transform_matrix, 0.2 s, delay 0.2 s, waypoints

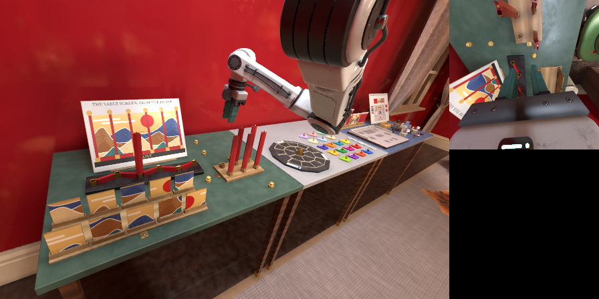R 771 -162 286, 11 5 -99, -99 -5 -11, 30. Base. Camera 110 303 570, 72 -51 -47, -52 -85 13
matrix: 0.056 -0.993 0.107 0.771 -0.998 -0.051 0.048 -0.162 -0.043 -0.109 -0.993 0.286; gripper: 0.030
base: 0.000 0.000 0.000

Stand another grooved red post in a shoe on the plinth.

matrix: 0.015 -1.000 0.005 0.746 -1.000 -0.015 -0.002 -0.195 0.002 -0.005 -1.000 0.275
base: 0.000 0.000 -0.001
